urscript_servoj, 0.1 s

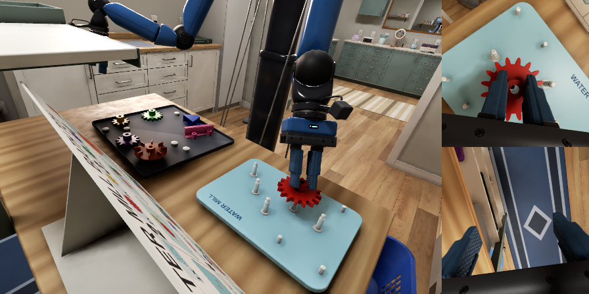R joints 34 17 96 1 -102 151, 489 -489 121, 17 -9 -98, -10 -99 7, 94. L joints 21 7 100 -9 -77 -162, 538 428 96, 41 32 -86, 63 -77 1, 23. Torso joints 781. Camera 938 516 377, -69 -51 -51, -64 76 9
servoj([0.6007, 0.3028, 1.6715, 0.0243, -1.7873, 2.6408]) # right
rq_move(0) # right
servoj([0.3663, 0.1169, 1.7519, -0.1590, -1.3485, -2.8256]) # left
rq_move(193) # left
set_torso([0.781])

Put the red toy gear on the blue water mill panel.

servoj([0.3665, 0.1168, 1.7261, -0.1598, -1.3226, -2.8218]) # left
rq_move(254) # left
